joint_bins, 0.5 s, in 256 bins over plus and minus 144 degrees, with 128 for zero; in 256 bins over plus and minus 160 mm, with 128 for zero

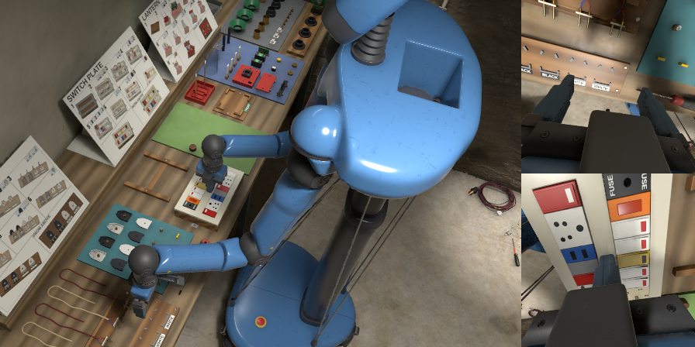R joints -34 2 102 0 -104 -52, 386 -10 61, 0 0 -100, 100 -7 0, 0. L joints 37 10 104 0 -114 -36, 405 456 127, 0 0 -100, 0 -100 0, 94. Torso joints 762. Base. Camera 84 985 1508, 9 -61 -79, -95 -28 11

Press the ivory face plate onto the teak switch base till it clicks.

128 128 126 128 129 128 1 128 128 128 128 128 128 255 128 128 128 128
